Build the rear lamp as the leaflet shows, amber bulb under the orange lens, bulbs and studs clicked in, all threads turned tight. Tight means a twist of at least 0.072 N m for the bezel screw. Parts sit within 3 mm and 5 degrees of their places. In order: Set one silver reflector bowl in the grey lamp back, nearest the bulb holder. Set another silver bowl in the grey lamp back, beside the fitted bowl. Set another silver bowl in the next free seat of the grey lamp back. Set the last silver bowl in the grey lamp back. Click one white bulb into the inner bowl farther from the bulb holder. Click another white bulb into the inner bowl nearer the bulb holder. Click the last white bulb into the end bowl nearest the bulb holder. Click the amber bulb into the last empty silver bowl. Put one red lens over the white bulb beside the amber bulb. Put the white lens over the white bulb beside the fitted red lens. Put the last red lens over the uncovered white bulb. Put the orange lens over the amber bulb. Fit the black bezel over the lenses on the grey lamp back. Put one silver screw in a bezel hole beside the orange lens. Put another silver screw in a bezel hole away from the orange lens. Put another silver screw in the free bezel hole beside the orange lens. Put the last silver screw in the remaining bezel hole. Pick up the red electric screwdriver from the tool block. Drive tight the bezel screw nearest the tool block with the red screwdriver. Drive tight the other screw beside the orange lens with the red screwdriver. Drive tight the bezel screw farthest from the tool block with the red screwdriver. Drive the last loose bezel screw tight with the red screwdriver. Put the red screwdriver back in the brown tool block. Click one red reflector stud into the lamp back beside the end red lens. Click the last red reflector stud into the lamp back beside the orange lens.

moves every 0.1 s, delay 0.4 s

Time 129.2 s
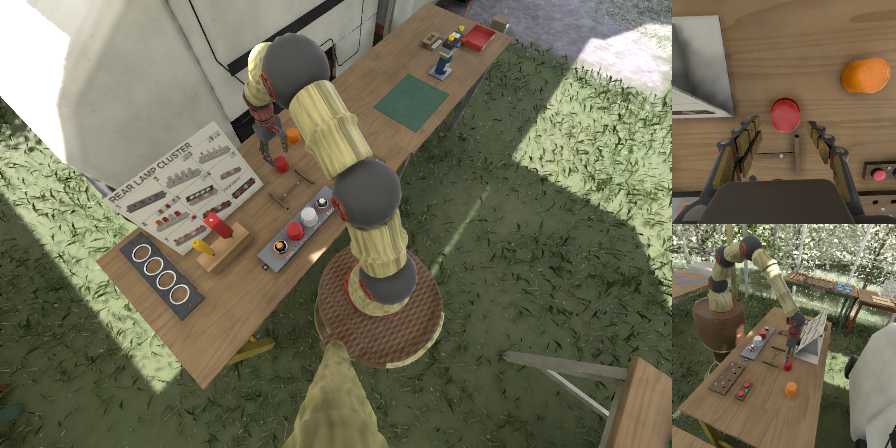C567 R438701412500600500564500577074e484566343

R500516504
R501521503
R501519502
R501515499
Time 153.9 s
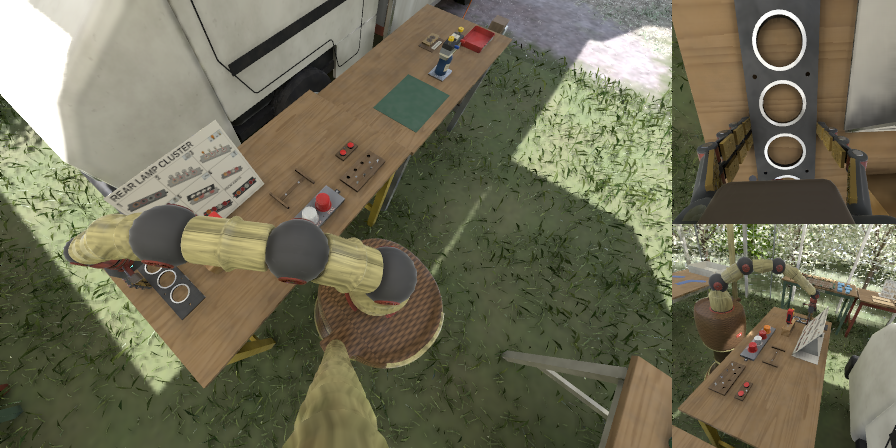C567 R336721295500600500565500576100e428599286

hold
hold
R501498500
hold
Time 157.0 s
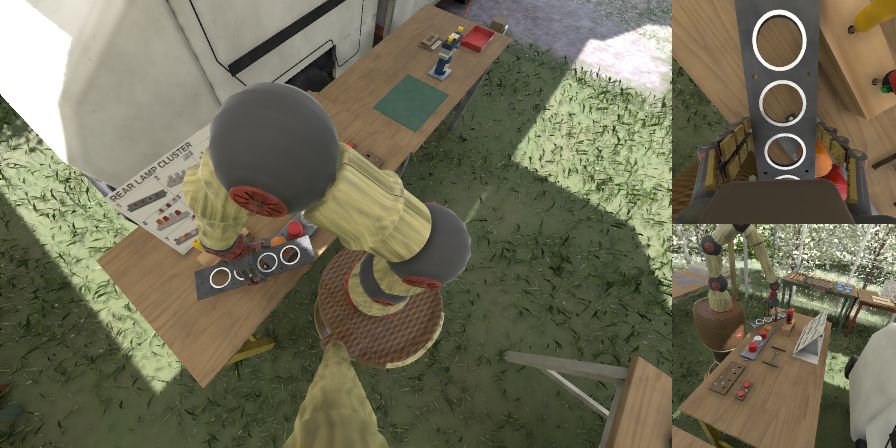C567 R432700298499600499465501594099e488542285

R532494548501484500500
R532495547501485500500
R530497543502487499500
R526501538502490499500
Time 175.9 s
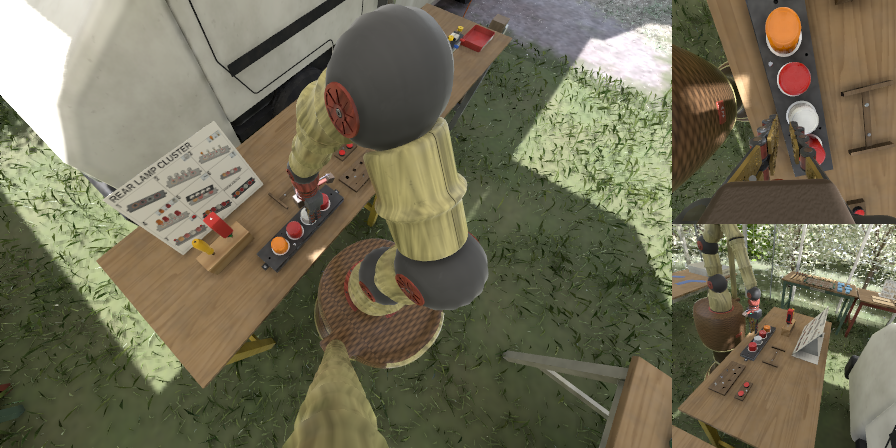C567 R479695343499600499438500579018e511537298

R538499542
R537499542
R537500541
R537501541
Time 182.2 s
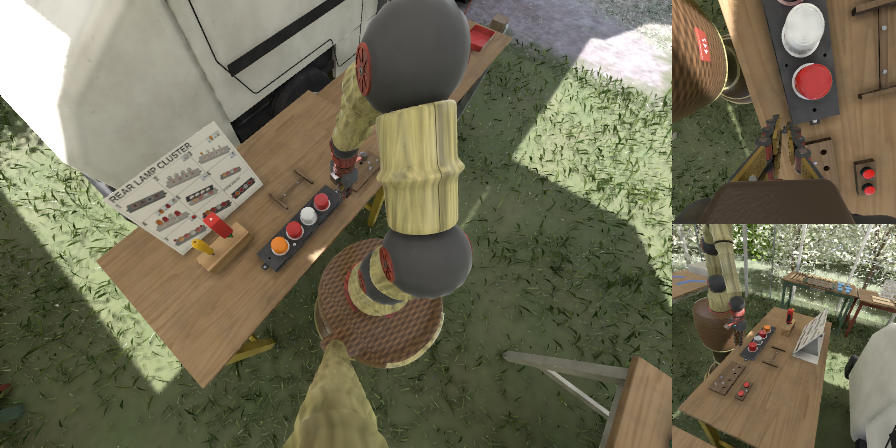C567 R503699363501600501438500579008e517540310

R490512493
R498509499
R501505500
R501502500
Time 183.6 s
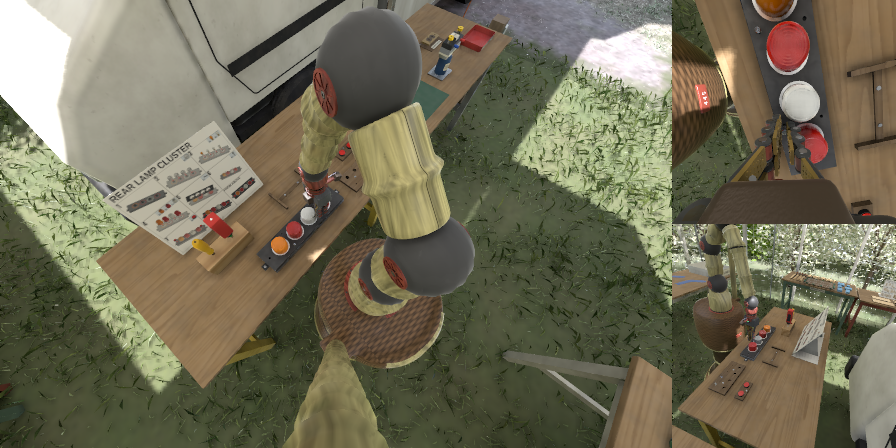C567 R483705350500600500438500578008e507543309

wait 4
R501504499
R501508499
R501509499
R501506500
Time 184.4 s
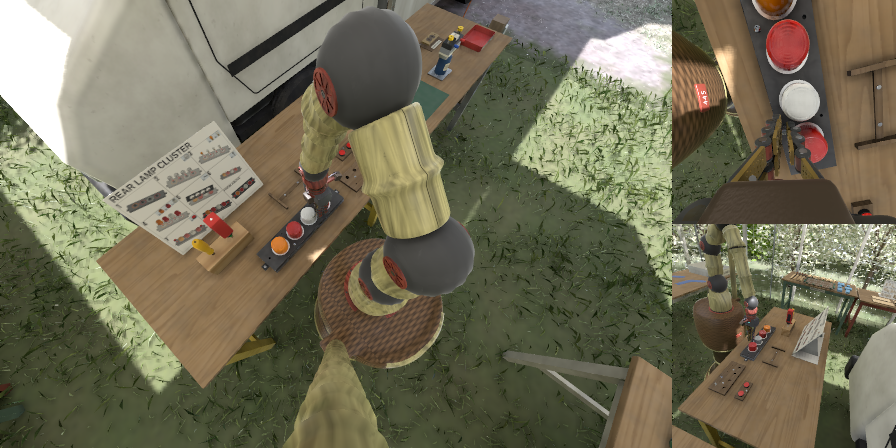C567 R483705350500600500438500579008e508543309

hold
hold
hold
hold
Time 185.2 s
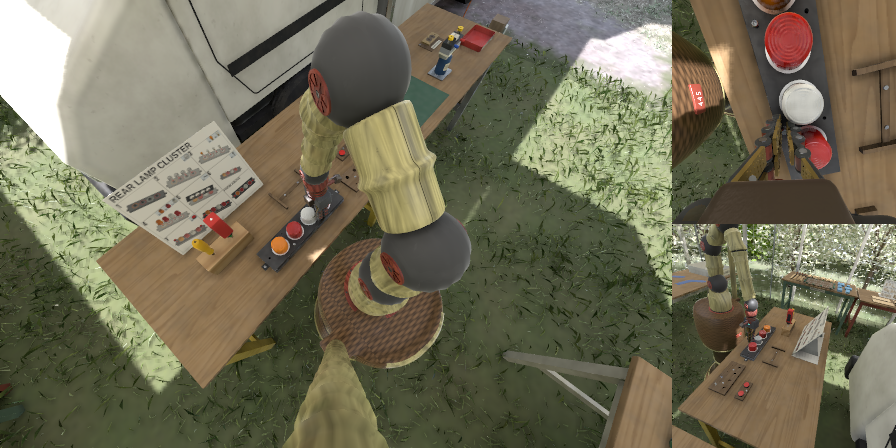C567 R483709350500600500438500579008e506545312

R501501499
hold
hold
hold
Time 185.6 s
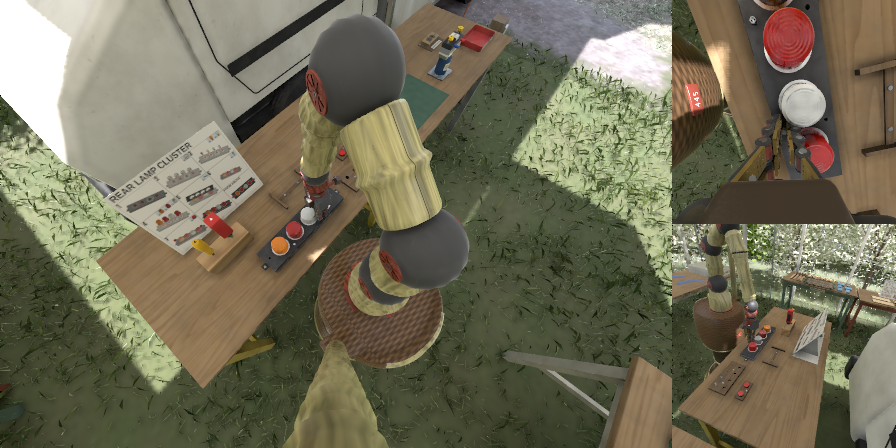C567 R483711350500600500438500579008e505546314

R501500500
R501501500
hold
R501500500500500500510
R501500500500500500507
hold
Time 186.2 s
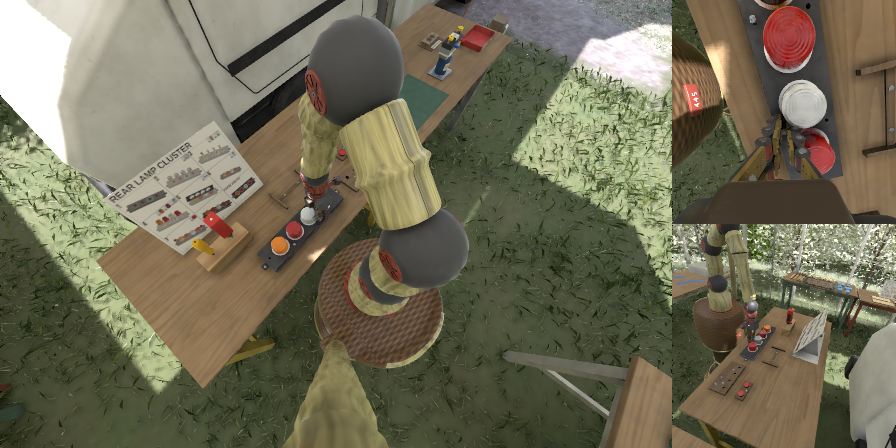C567 R483712350500600500438500579008e505547314

hold
hold
hold
hold
hold
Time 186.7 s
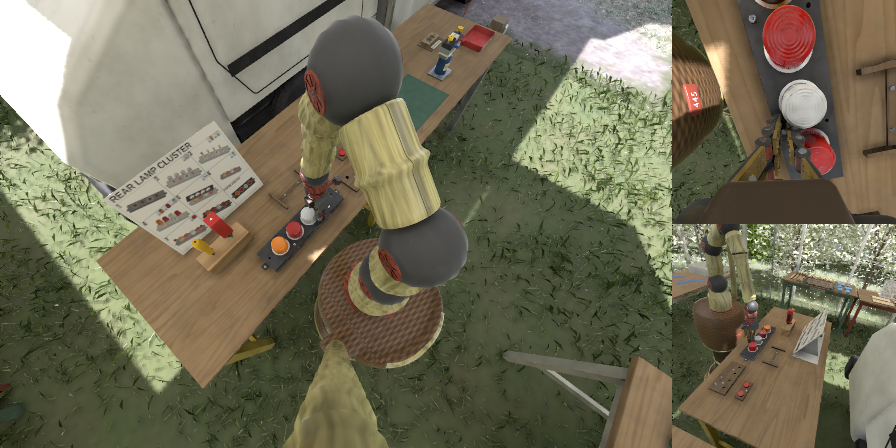C567 R483712350500600500438500579007e504547315

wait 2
R501486499
R501473499
R502467501
R505470503500501500500
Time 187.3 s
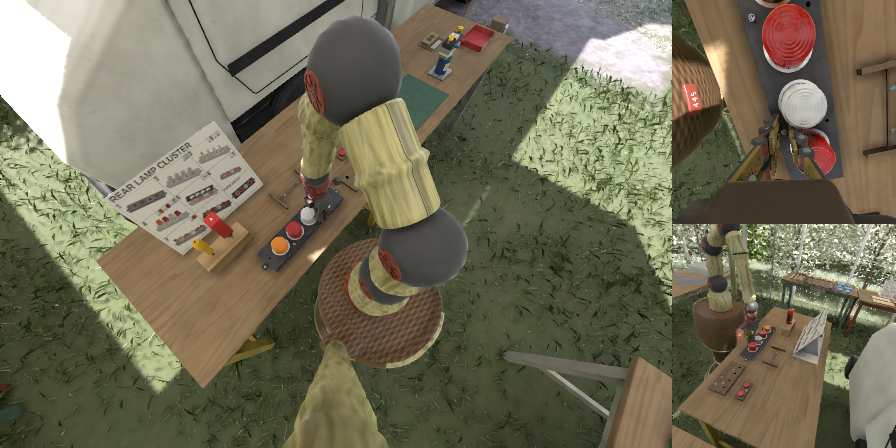C567 R483712350500600500438500579015e504547315

R511476512500502500500
R517482520500504500503
R520489524499510500500
R521494523499516500500
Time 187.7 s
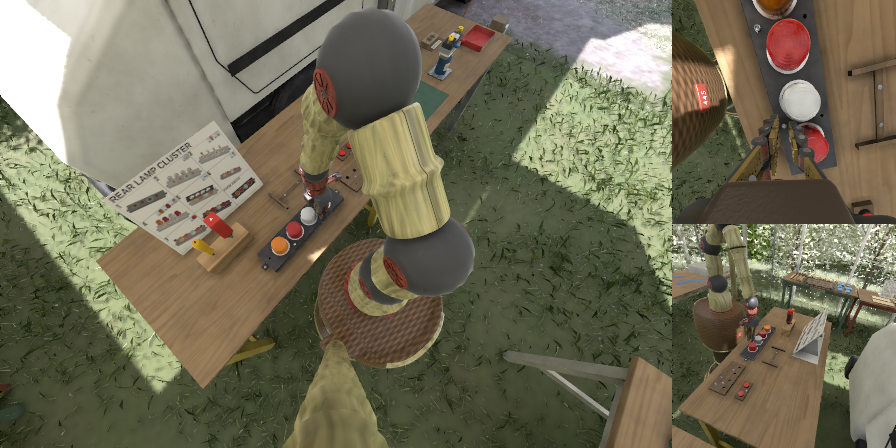C567 R484704350500600500438500579015e508542308

R521496523500519500500
R520496522501519499500
R520497521501519499500
R519498521501519499500
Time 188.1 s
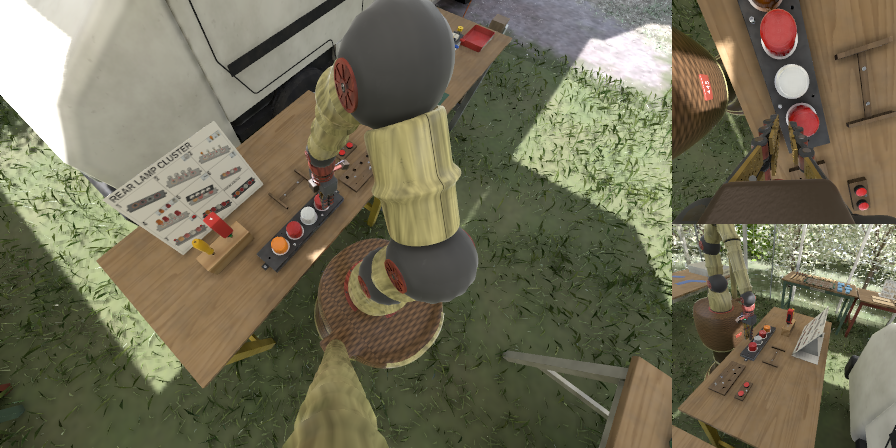C567 R489696357499600500444500583015e513539307

R519498521500520499500
R519499521500520499500
R520499522500520500500
R520498522501519500500
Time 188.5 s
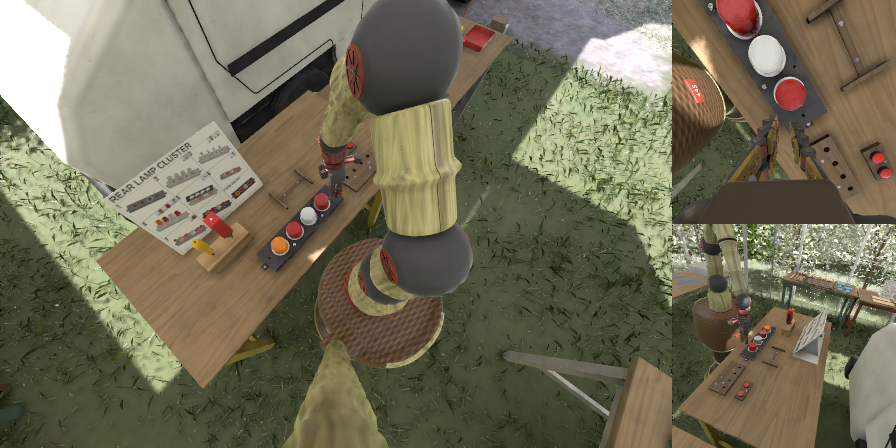C567 R497695367499600500469500595018e516540311

R520498521501519499500
R519498521501519499500
R518499521500520499500
R519499521500520500500
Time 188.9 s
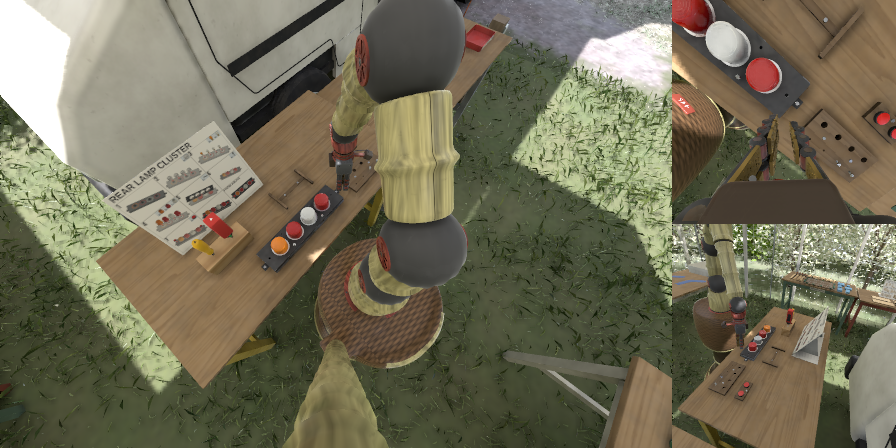C567 R505696376499600499497501600018e519541316

R519499521501519500500
R519499521501519499500
R519499521501519499500
R519500521501520499500
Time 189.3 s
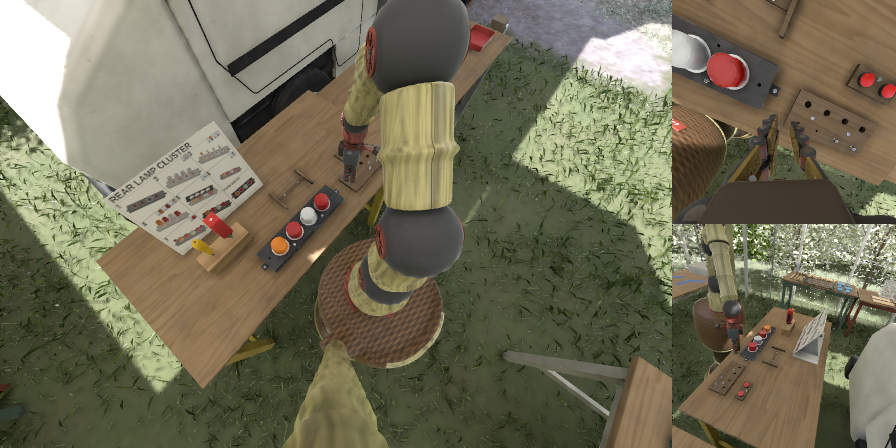C567 R513695385500600500525500597018e522543322

R518501520500520500500
R518503520500519500500
R518505521501518500500
R518508520501516499500
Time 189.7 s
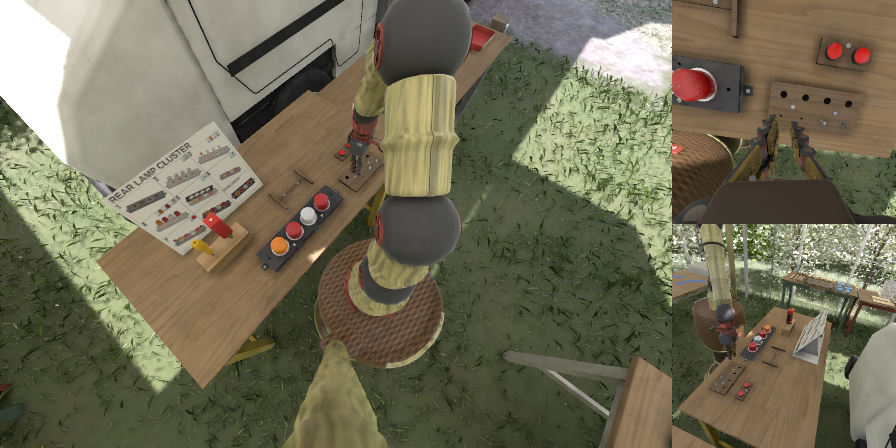C567 R521696394500600500551500586018e525546327

R518514519500510499500
R516521518
R510521511501500500500
R504517504
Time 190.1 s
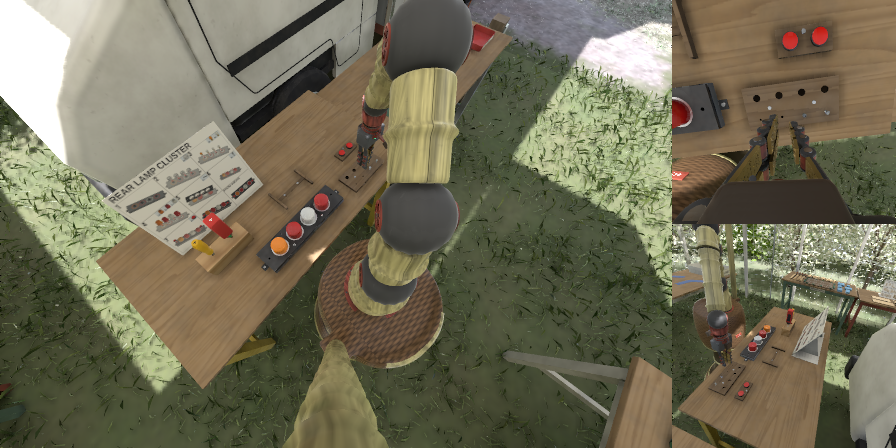C567 R529698403499600500573501568018e529550334

R501509499
R500505497
hold
hold
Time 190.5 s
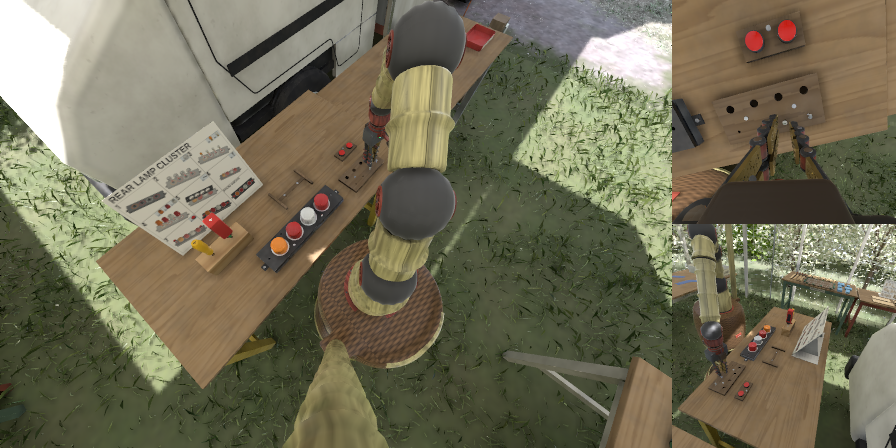C567 R535706410500600499579501561018e532557342

hold
hold
hold
R499498498
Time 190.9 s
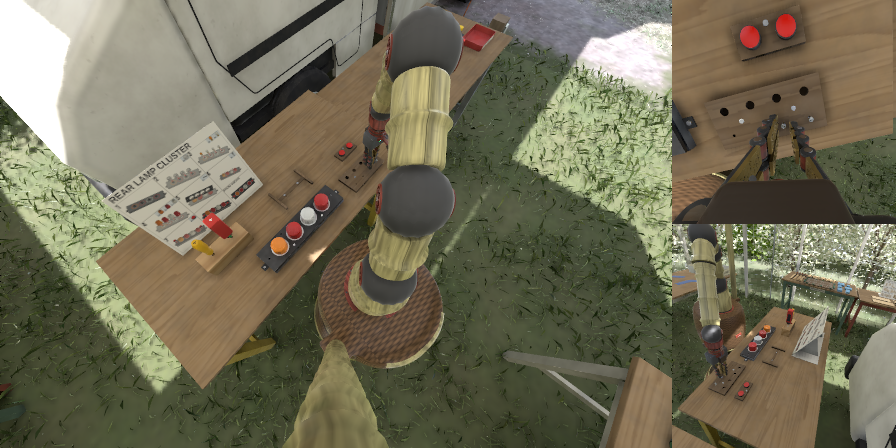C567 R535709411500600500579500562018e532559344

hold
R499498498
hold
hold
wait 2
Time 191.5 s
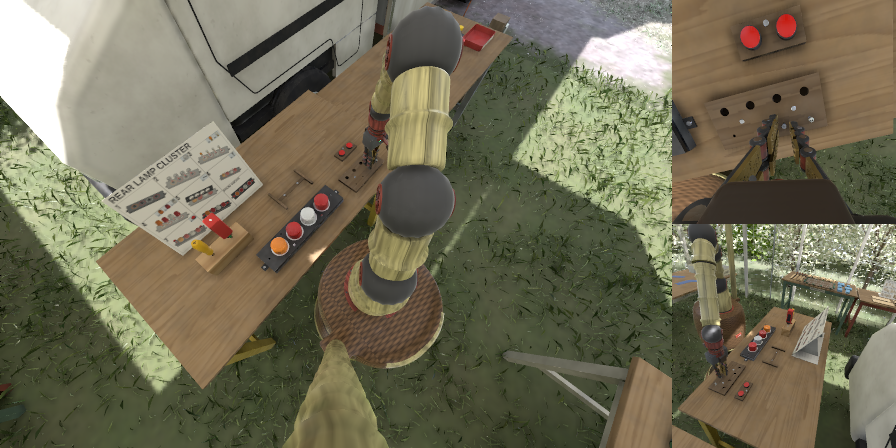C567 R535709411500600500579500562018e532559344

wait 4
R500505499
R500511500
R500512499
R499507499
R499503498
hold
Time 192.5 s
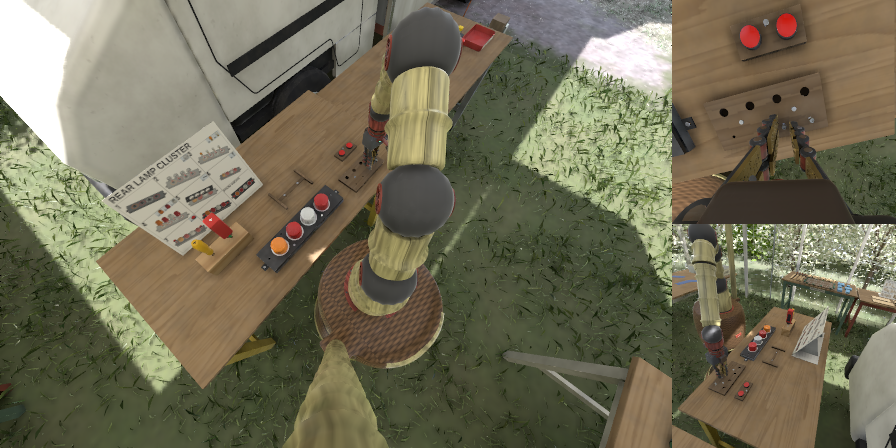C567 R535711411500600500579500562018e532559345

hold
R500498499500500500482
hold
hold
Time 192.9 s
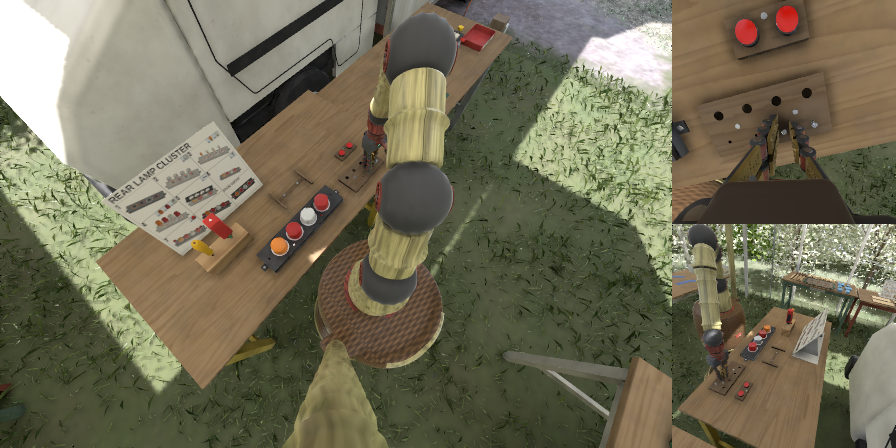C567 R535714411500600500579500562018e532562346

hold
hold
hold
hold
hold
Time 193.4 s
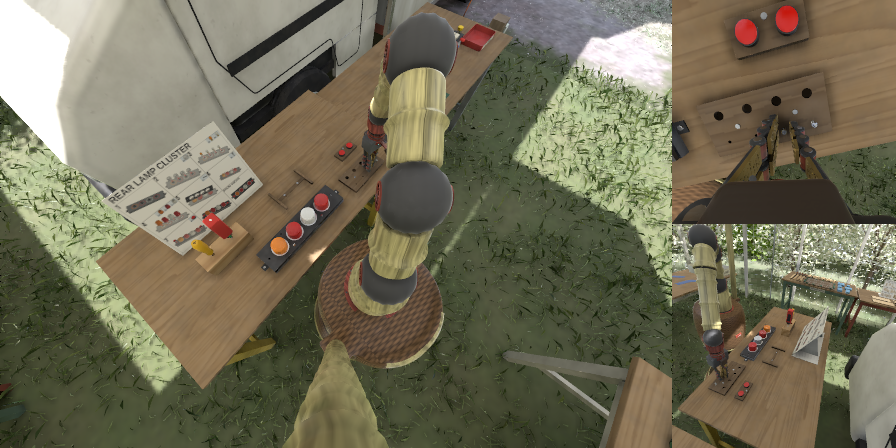C567 R535714411500600500579500562018e532562347

hold
hold
hold
hold
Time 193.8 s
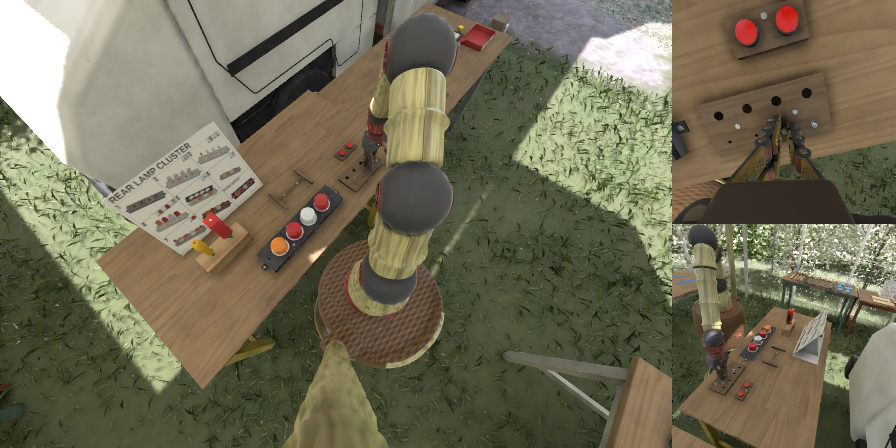C567 R535714411500600500579500562008e532562347

R500489499
R499478498
R496465493
R491460486500501500500
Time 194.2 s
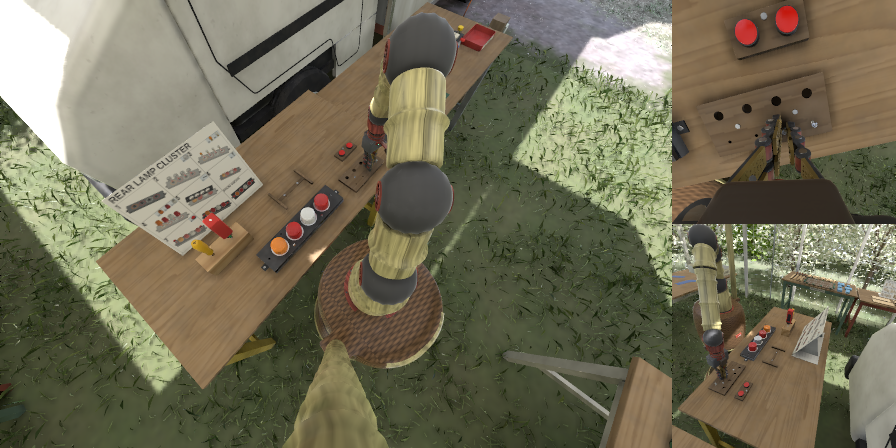C567 R535714411500600500579500562007e532562347

R482461478500505500500
R475469470499510500500
R471479465499515500500
R469487463499518500500
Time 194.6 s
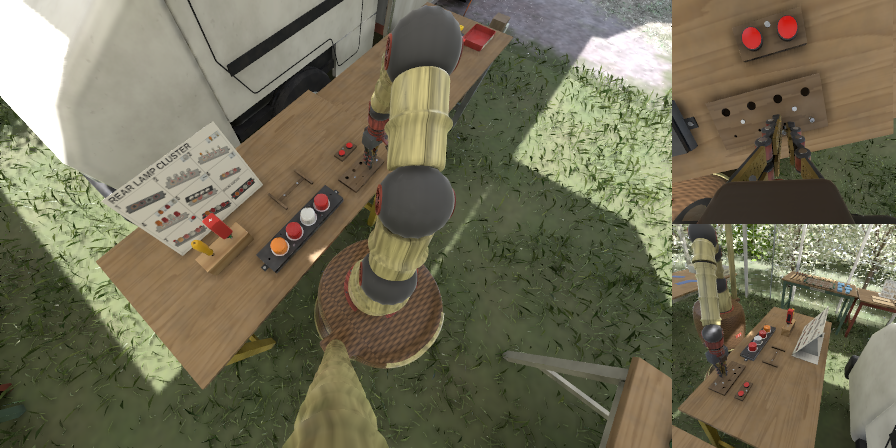C567 R534707410500600500579500562007e531557342

R469494461499519500500
R469498461499520501500
R468499460500520501500
R468499461500520501500
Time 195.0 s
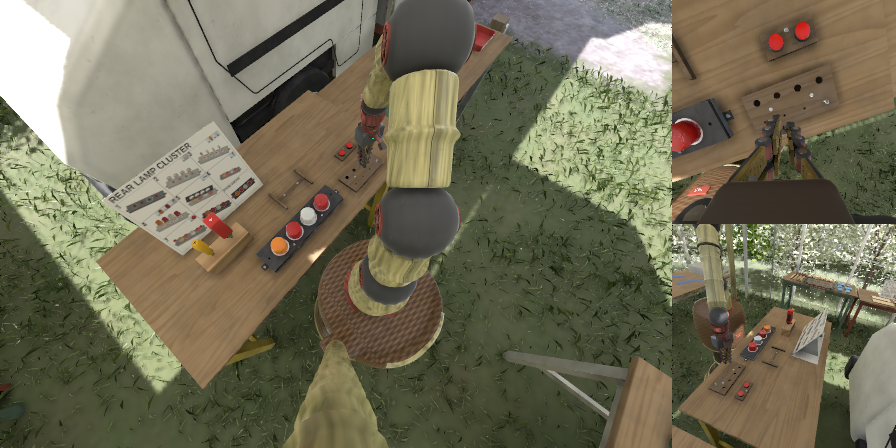C567 R525694399500600501586499551007e527546329

R468499461499520500500
R468499461499520501500
R468499462500520501500
R467499463500520501500
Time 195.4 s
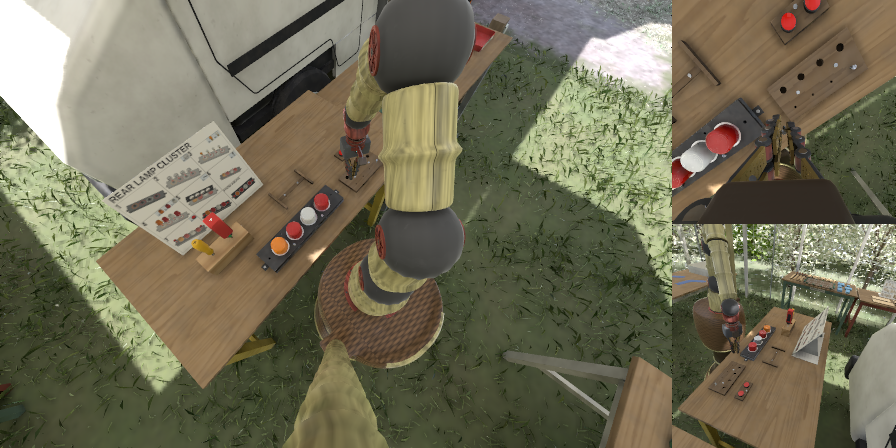C567 R512693384500600501597499525007e521542318

R466499464499520501500
R465499464499520501500
R465500465499520501500
R463499467499520501500
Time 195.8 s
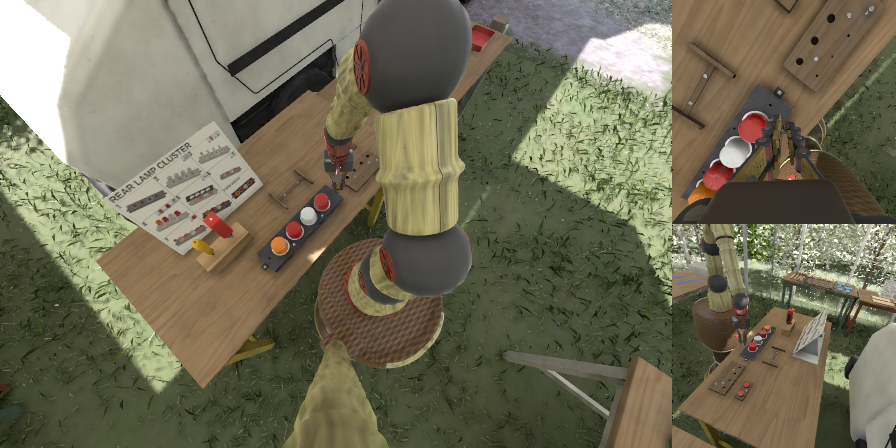C567 R499693368501600501600499496007e517539309

R462499469499520501500
R461499471499520501500
R459500474499521501500
R457500476500521501500
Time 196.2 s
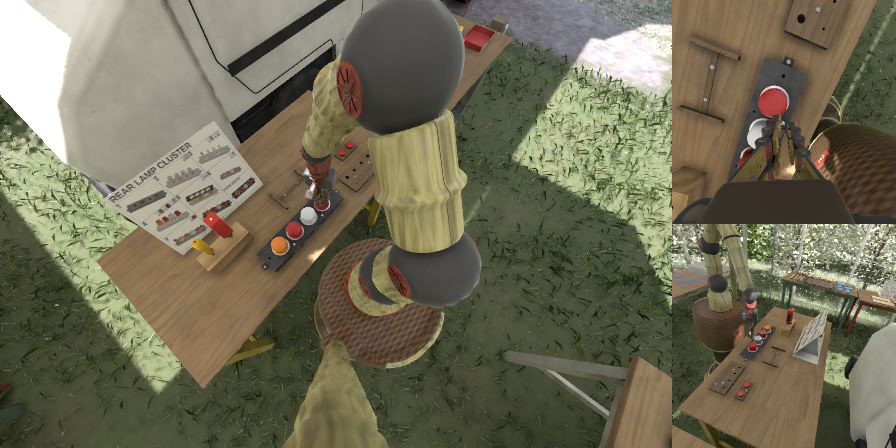C567 R485693354501600501595499468007e513537302

R456502479500520501500
R457506481499519502500
R464515484499514502500
R472523488499508502500
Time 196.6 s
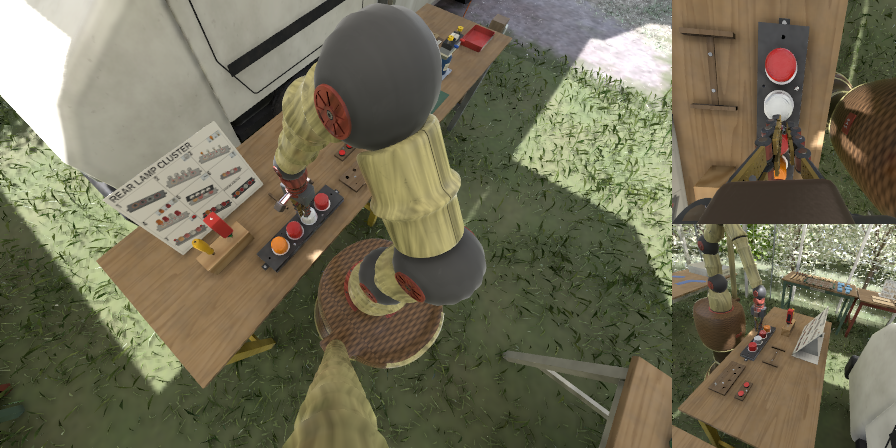C567 R468692342501600501581499442007e507537298

R485524493500503501500
R495519498500501501500
R500512500
R501506500
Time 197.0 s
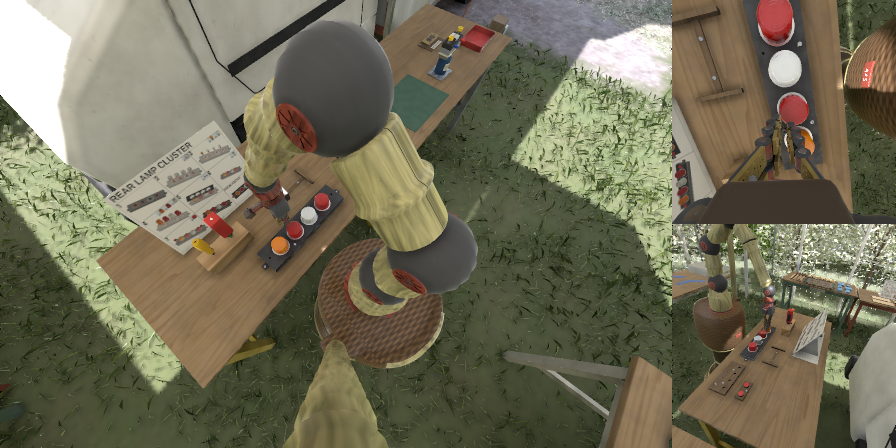C567 R451696334501600500564500423007e497540298

R501502500
hold
hold
hold
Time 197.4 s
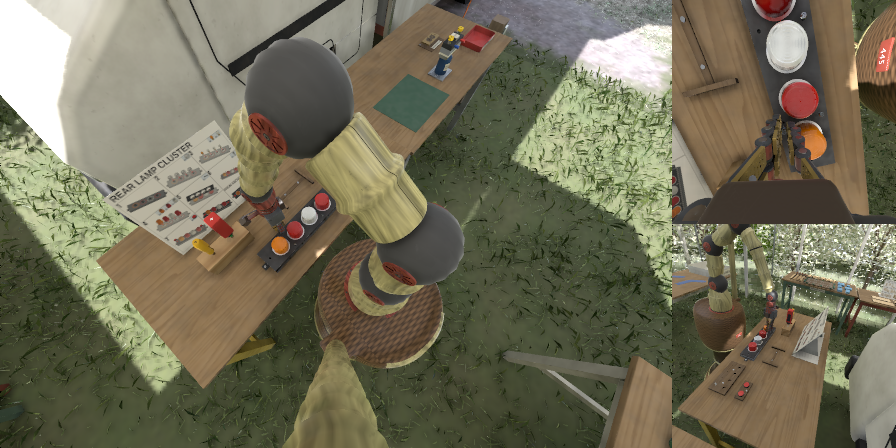C567 R447704332500600500562500421007e491545302

hold
hold
R503499500
R503499501
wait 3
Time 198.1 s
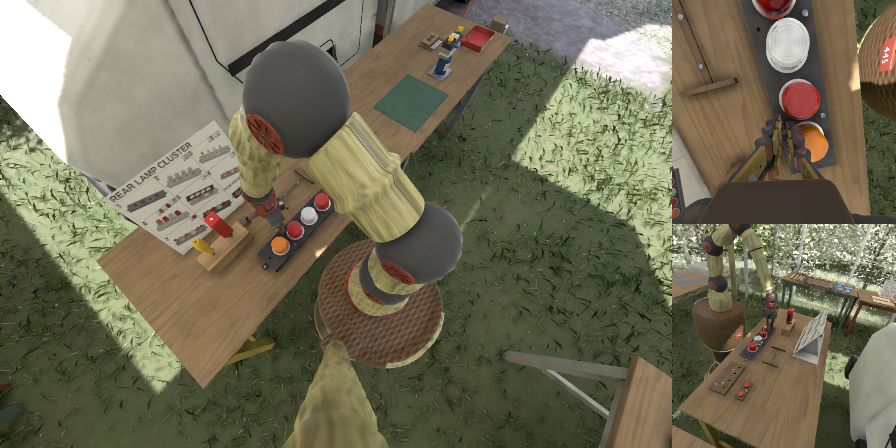C567 R447705333500600500562500421007e490545302

hold
hold
hold
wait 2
R501503499
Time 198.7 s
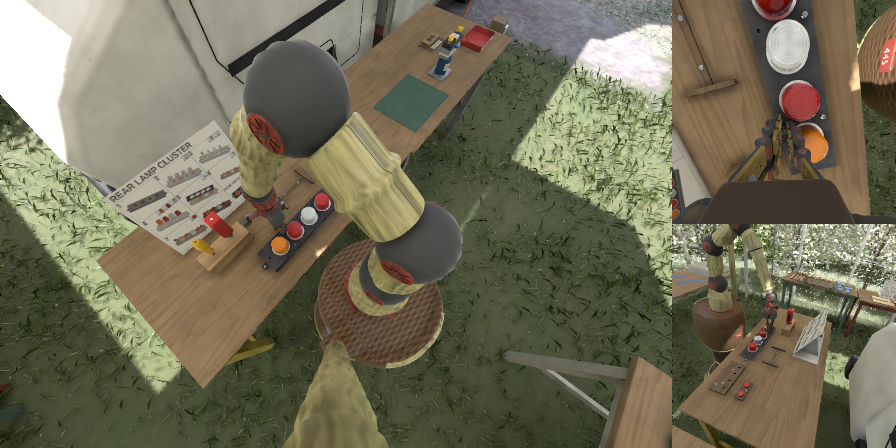C567 R447705333500600500562500421007e490545302

R501508499
R502509500
R501506500
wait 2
R502498500
R502499500
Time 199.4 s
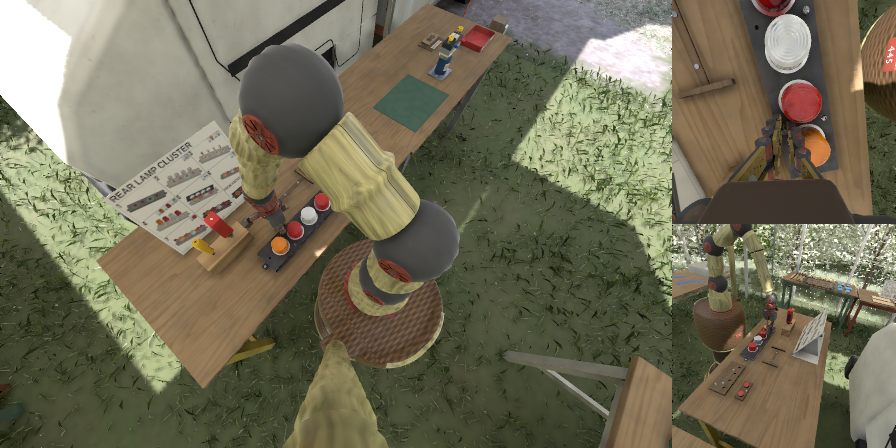C567 R447708333500600500562500421007e488547304

hold
hold
R501502500
R501504499
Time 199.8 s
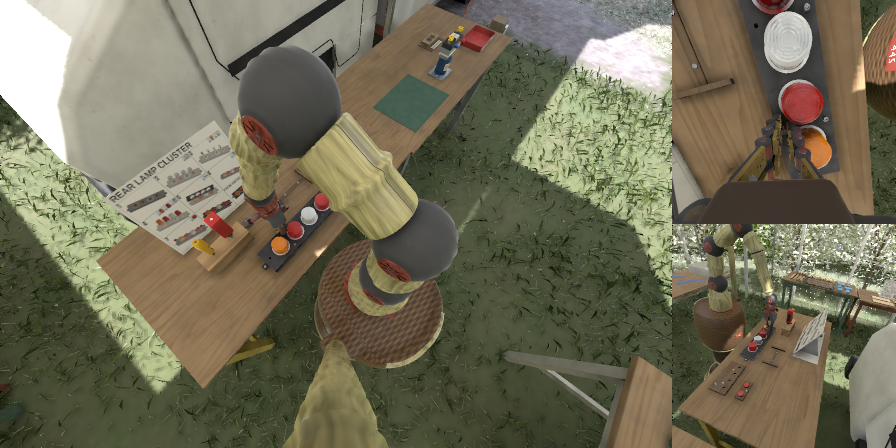C567 R447709333500600500562500421007e487547304

R501505499
R501503500
hold
hold
hold
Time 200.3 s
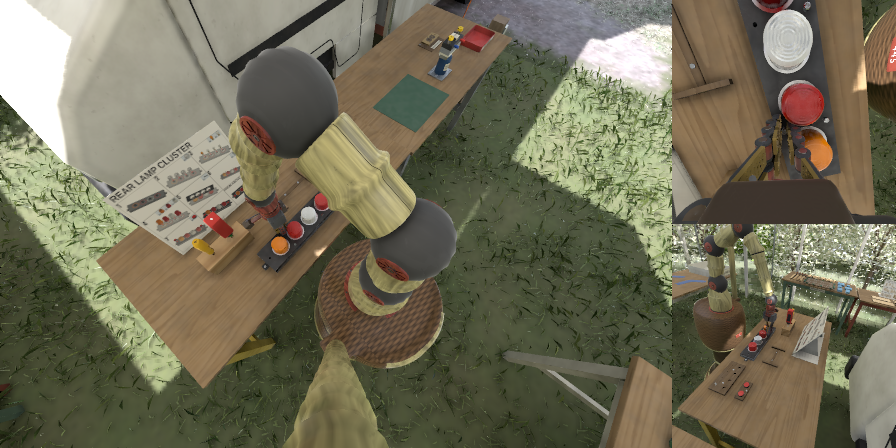C567 R447711333500600500562500421007e486548305

R501500500
R501501500
hold
R501500500500500500510
R501500500500500500507
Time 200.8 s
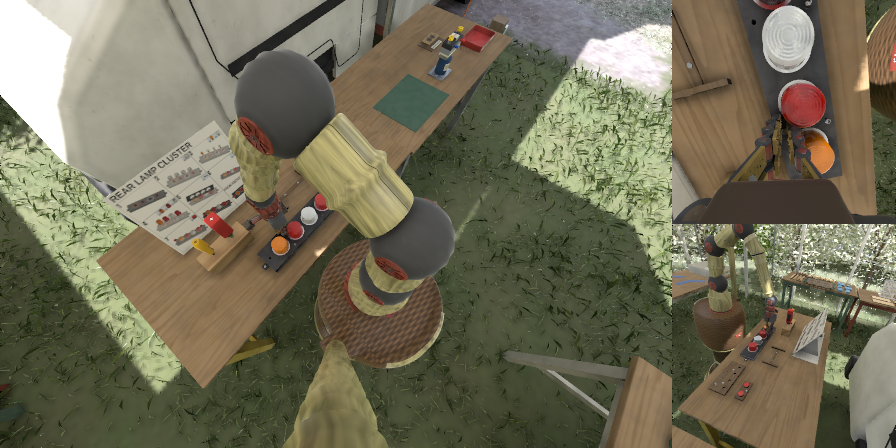C567 R447712333500600500562500421007e486549305

hold
hold
hold
hold
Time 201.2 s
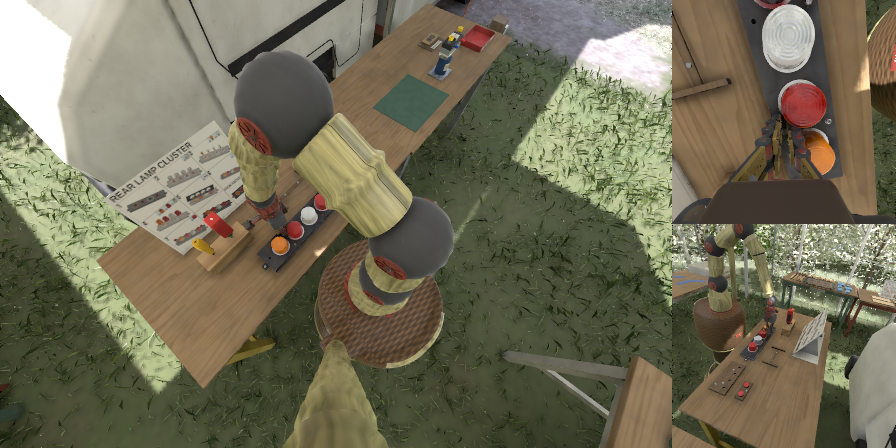C567 R447712333500600500562500421007e485549306

hold
hold
hold
R502487500
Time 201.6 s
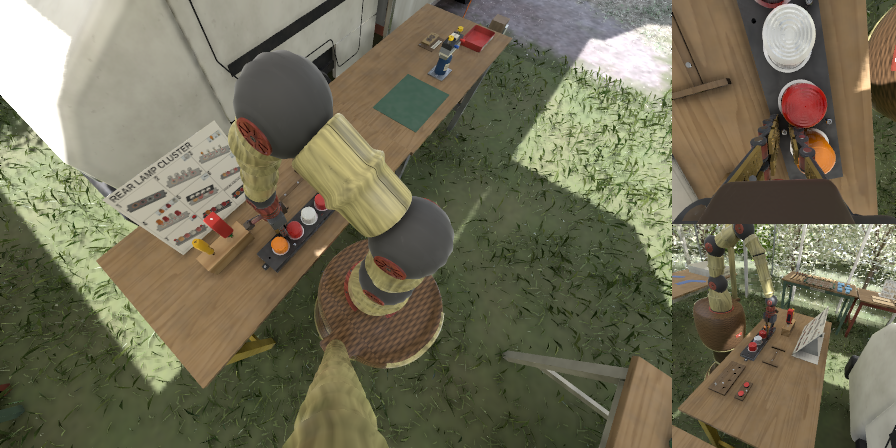C567 R447712333500600500562500421015e485550306

R502474500
R502466501
R506469503
R515475513
R526481523500500500503
